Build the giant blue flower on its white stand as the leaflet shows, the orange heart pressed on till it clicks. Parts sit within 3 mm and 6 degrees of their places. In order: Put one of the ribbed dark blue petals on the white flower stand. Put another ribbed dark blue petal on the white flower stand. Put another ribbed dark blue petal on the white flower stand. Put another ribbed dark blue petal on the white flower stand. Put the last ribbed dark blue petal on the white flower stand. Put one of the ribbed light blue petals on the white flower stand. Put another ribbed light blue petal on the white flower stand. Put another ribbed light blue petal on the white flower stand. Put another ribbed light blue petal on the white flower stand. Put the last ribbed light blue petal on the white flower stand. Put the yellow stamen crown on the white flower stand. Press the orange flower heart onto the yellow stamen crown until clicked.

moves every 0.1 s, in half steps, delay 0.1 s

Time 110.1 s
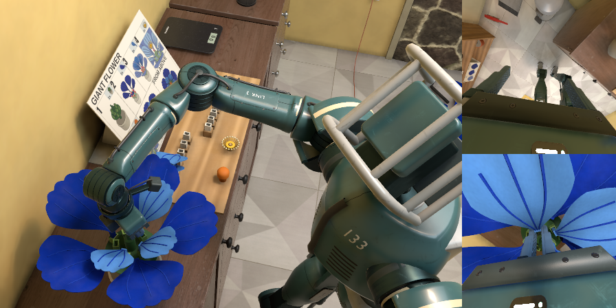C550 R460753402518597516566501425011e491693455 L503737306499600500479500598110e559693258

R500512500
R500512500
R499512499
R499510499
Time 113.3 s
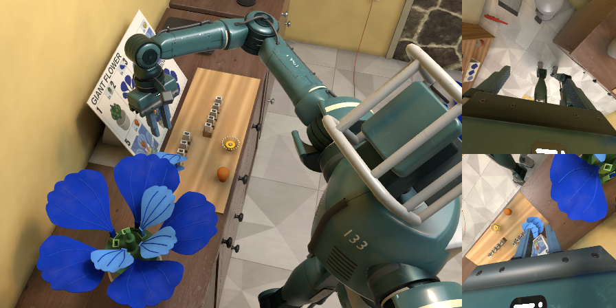C550 R470736462514598483426500433026e525694505 L503737306499600500479500598110e559693258

R515592583501578499500
R514596579500578500500
R512594574501574501500
R511598570503570500500
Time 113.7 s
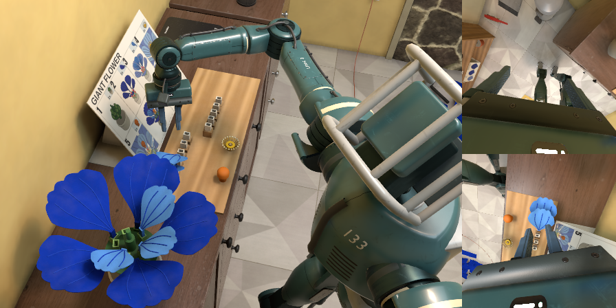C550 R474756480503598478401500486026e542704513 L503737306499600500479500598110e559693258

R509600556501554499500
R506600540500536500500
R503588521501516501500
R501576507501504501500
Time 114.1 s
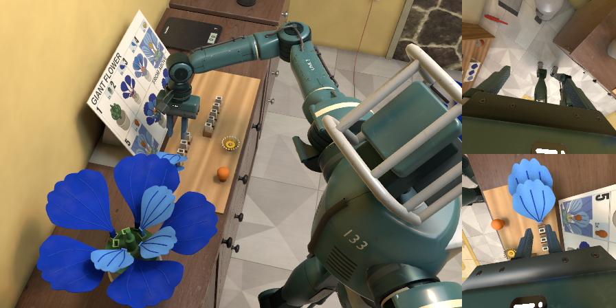C550 R476777490496598479402501521026e550708516 L503737306499600500479500598110e559693258

R500558500
R500544500
R500522500
hold
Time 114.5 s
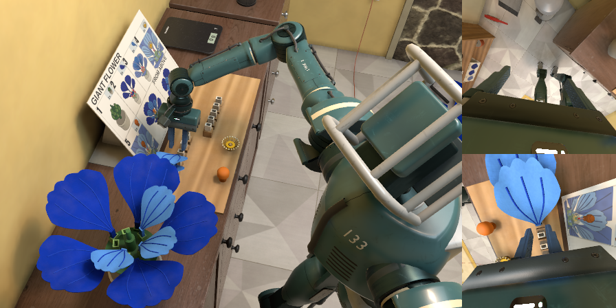C550 R476789491496598480402500522026e548708515 L503737306499600500479500598110e559693258

hold
hold
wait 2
R500518500
R500534500499502499500
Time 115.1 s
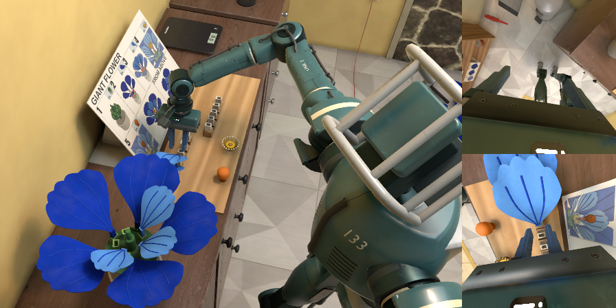C550 R476789491495598480402500522026e547708515 L503737306499600500479500598110e559693258

R499540499
R499536499
R500528500
R501518501
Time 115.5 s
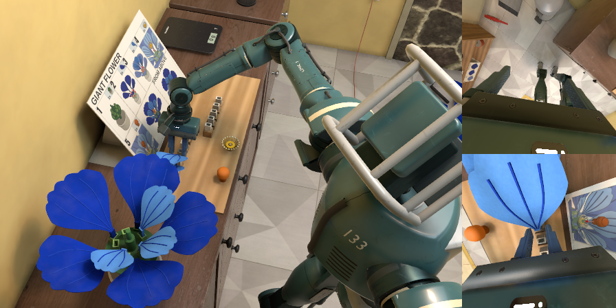C550 R476797490496598479402501522026e544708514 L503737306499600500479500598110e559693258

R500508500
hold
R500500500
R500500500501498499496
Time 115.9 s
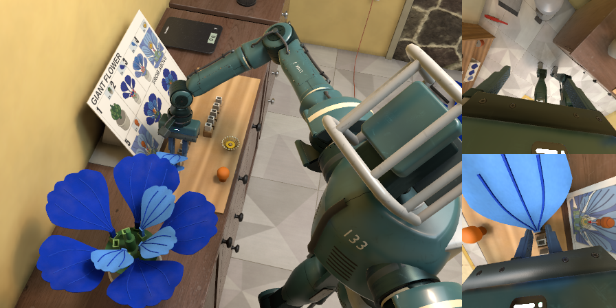C550 R476799491496598479403501522026e542708514 L503737306499600500479500598110e559693258

hold
R500500500500500500500
R500500500500500500496
R500500500500500500500
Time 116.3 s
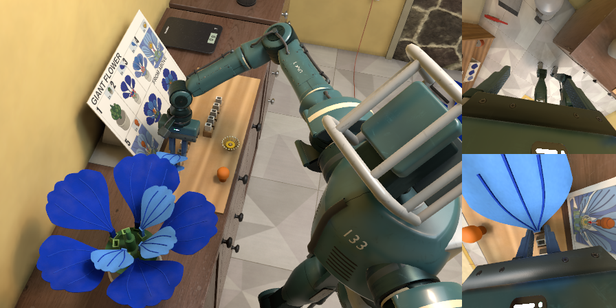C550 R476799491497598480402501522019e542708513 L503737306499600500479500598110e559693258

R500500500500500500496
hold
R500500500500500500496
hold
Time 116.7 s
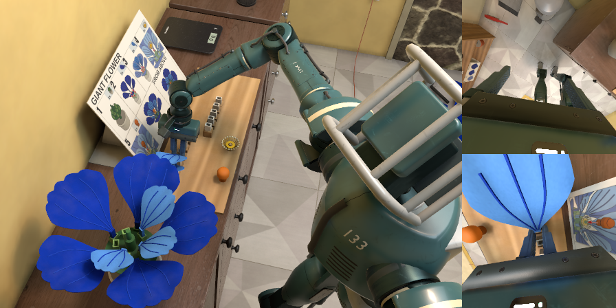C550 R476799491497598480402501522012e542708513 L503737306499600500479500598110e559693258

R499500501500500500497
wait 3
R499500501497500503500
R499498501493500504500
R499494501
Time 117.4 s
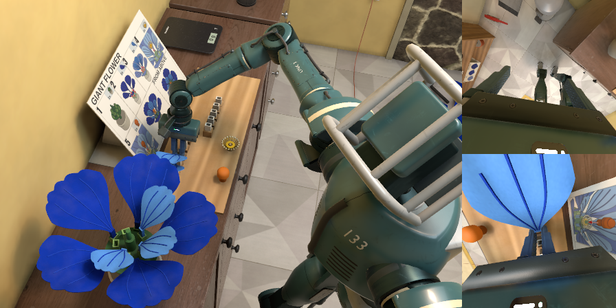C550 R476799491497598479402501521011e542708514 L503737306499600500479500598110e559693258

R499490501497502500500
R499486501
R500484500
hold
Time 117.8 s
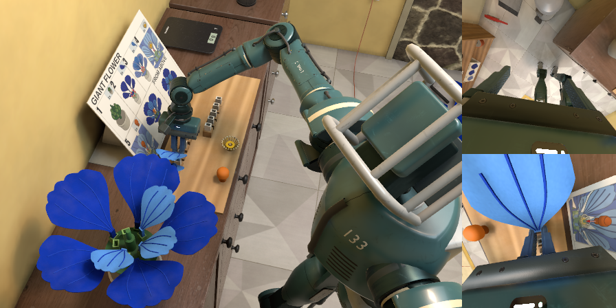C550 R476797491496597476402502522011e544708514 L503737306499600500479500598110e559693258

R500496500
hold
hold
R500484500
R500464500
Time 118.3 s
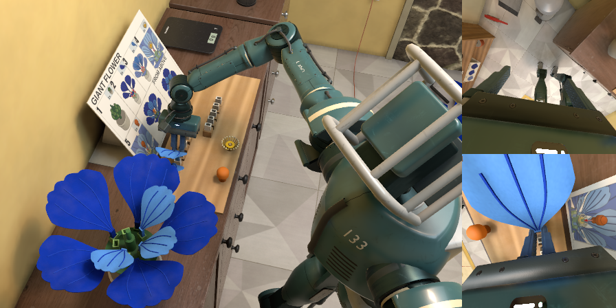C550 R476796491496597476403501522011e544708514 L503737306499600500479500598110e559693258

R501446499
R501430499
R498414491500510500500
R496402480500522500500
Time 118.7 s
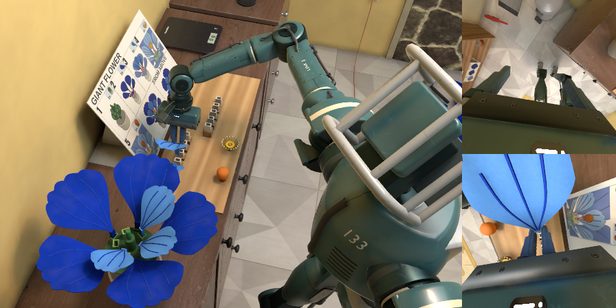C550 R476785491495597476403501522011e549708515 L503737306499600500479500598110e559693258

R490394461500544500500
R482394444499564499500
R479398433499576499500
R479404428499580499500
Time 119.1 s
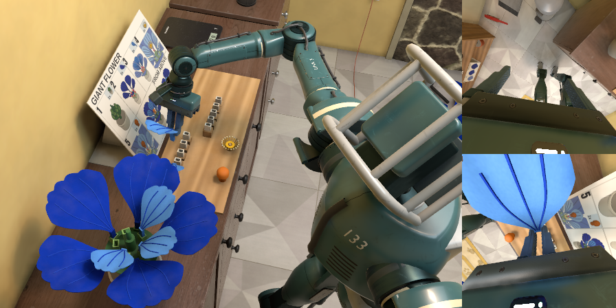C550 R474762483488597479414501551011e552707516 L503737306499600500479500598110e559693258

R478404424497584500500
R479404425497584500500
R479406422499584499500e422462472
R478412418499584499500e412448460
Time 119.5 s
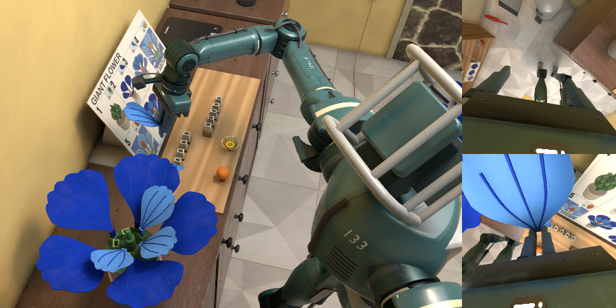C550 R469741467478597489459500591011e543704514 L503737306499600500479500598110e559693258

R476428409499584499500
R475446399499582499500
R473468388499582499500
R475488384499584499500
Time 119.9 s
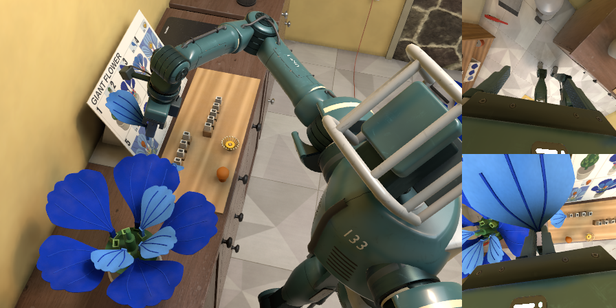C550 R464725448476597505519500598011e522692502 L503737306499600500479500598110e559693258

R475498381500584500500e412450385
R473502382499580501500
R475506381499576501500
R477520387497566500500
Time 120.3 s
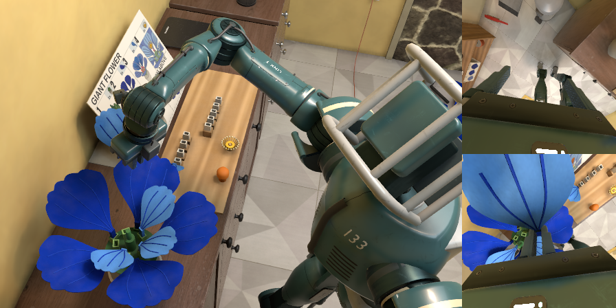C550 R458724423483597518572499569011e503682478 L503737306499600500479500598110e559693258

R483550411500544500500
R487576440500524500500e475524442
R492584473
R496576493
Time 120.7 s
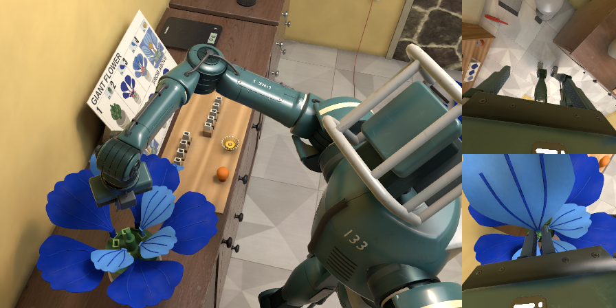C550 R454733403491597524592499540011e493683457 L503737306499600500479500598110e559693258

R500562500
R500544500499500501500
R500524500
hold
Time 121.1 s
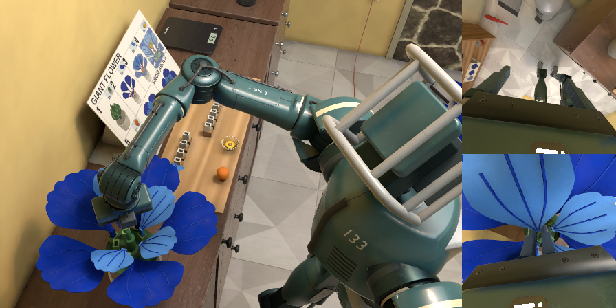C550 R454747402490597523592500539011e492689457 L503737306499600500479500598110e559693258

hold
hold
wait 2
R499504501
R499510501
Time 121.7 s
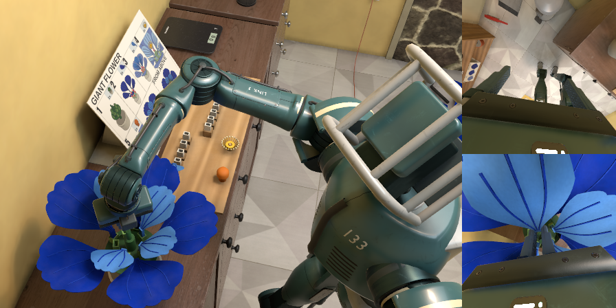C550 R453748403490597523592500539011e492690458 L503737306499600500479500598110e559693258

R499512501
R500512500
R501512501
R500512503
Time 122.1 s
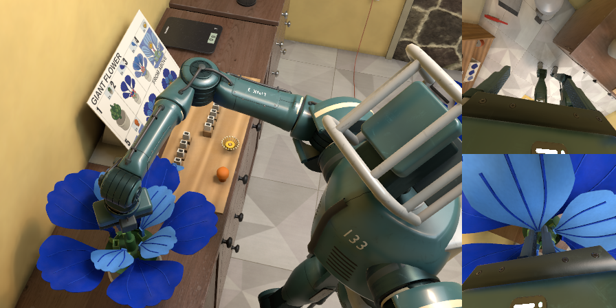C550 R453750403490597523592500539011e491691458 L503737306499600500479500598110e559693258

R499512501501500499500
R499510501
R500510500
R500510500
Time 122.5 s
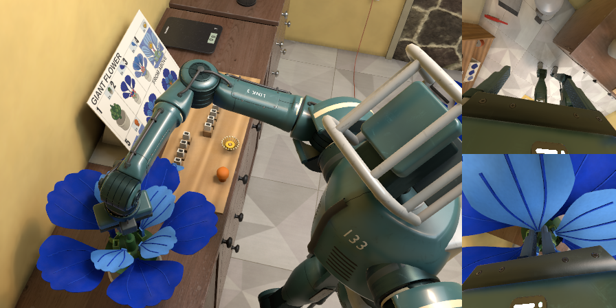C550 R453753403491597523592499539011e491692457 L503737306499600500479500598110e559693258

R500510500
R500510500
R500512500
R500512500
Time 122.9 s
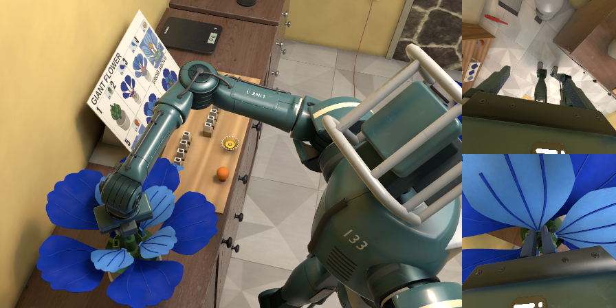C550 R453755403491597523592499539011e491693457 L503737306499600500479500598110e559693258

R499512499e499498496
R499510499
R500508500
R500510500
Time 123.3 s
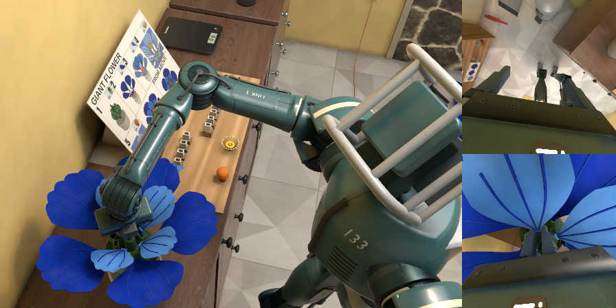C550 R453757403491597524592499539011e491694457 L503736306499600500479500598110e559693258

R499510499500500500508
R499508499
R500504500
hold
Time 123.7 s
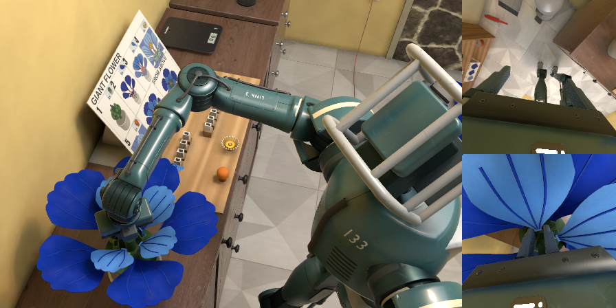C550 R453759403491597523592499539019e491695457 L503737306499600500479500598110e559693258

hold
R500496500
R502482496
R505464490
R507446486
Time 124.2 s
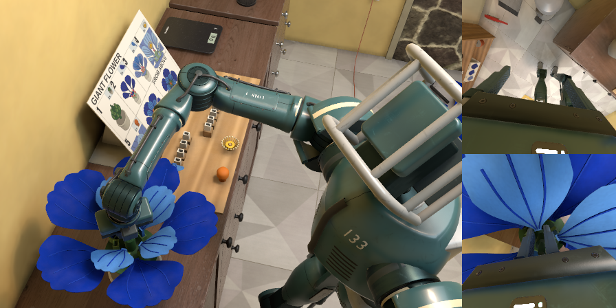C550 R453758403491597524592499539019e491694457 L503737306499600500479500598110e559693258

R508432485500498500507
R509414489500490500500
R513406502500478500500e515452511
R517422541500458500500
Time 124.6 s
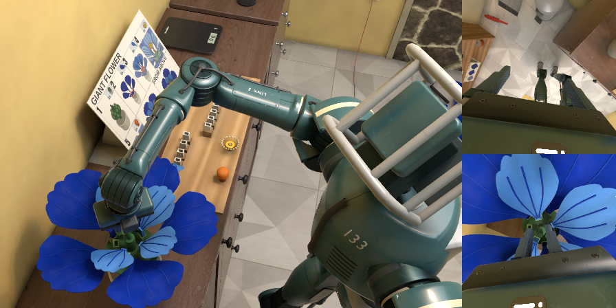C550 R455743400490597523591499542026e492688456 L503737306499600500479500598110e559693258

R522446582500440500500
R522472609499426499500
R520492616499422499500
R520500616500420500500e577528627
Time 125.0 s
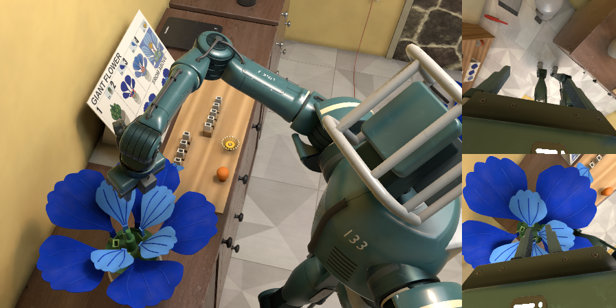C550 R459730415482597516566500575026e499684474 L503737306499600500479500598110e559693258

R521500615500420500500
R521502615501422499500
R521504615501422499500
R523516613501420499500
